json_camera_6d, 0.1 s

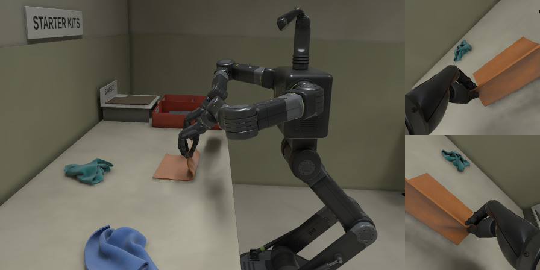R -47 6 1668, -5 96 28, -100 -4 -4, 0, tips 13 39 126, 26 50 126, 4 55 127, -13 47 122, -28 49 109. L -55 73 1447, -6 95 29, 99 9 -9, 0, tips 15 -38 126, 22 -50 126, 4 -53 127, -12 -47 121, -28 -49 109. Base. Camera 602, 4 -96 -29
{"right": {"position": [-0.047, 0.006, 1.668], "rotation": [0.023, 0.286, -0.958, -0.998, -0.044, -0.038], "gripper": 0.000, "thumb": [0.013, 0.039, 0.126], "index": [0.026, 0.050, 0.126], "middle": [0.004, 0.055, 0.127], "ring": [-0.013, 0.047, 0.122], "little": [-0.028, 0.049, 0.109]}, "left": {"position": [-0.055, 0.073, 1.447], "rotation": [0.114, -0.286, 0.951, 0.992, 0.093, -0.090], "gripper": 0.000, "thumb": [0.015, -0.038, 0.126], "index": [0.022, -0.050, 0.126], "middle": [0.004, -0.053, 0.127], "ring": [-0.012, -0.047, 0.121], "little": [-0.028, -0.049, 0.109]}, "base": [0.000, 0.000, 0.000]}

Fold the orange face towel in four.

{"right": {"position": [-0.070, 0.008, 1.671], "rotation": [0.004, 0.290, -0.957, -1.000, 0.020, 0.001], "gripper": 0.000, "thumb": [0.017, 0.066, 0.115], "index": [0.020, 0.037, 0.120], "middle": [0.004, 0.045, 0.123], "ring": [-0.013, 0.048, 0.122], "little": [-0.028, 0.049, 0.109]}, "left": {"position": [-0.080, 0.074, 1.449], "rotation": [0.132, -0.280, 0.951, 0.991, 0.026, -0.130], "gripper": 0.000, "thumb": [0.017, -0.065, 0.115], "index": [0.020, -0.036, 0.120], "middle": [0.005, -0.044, 0.123], "ring": [-0.012, -0.047, 0.122], "little": [-0.028, -0.049, 0.109]}, "base": [0.000, 0.000, 0.000]}
